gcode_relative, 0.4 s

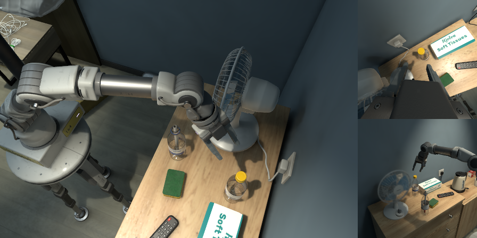R 700 87 313, 45 -1 -89, -51 -82 -25, 50. Camera 721 -240 1032, -22 44 -87, 93 37 -4

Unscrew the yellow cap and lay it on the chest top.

G91 G1 X42.0 Y-8.9 Z-45.1 A-15.8 B-5.2 C2.1 S50.0
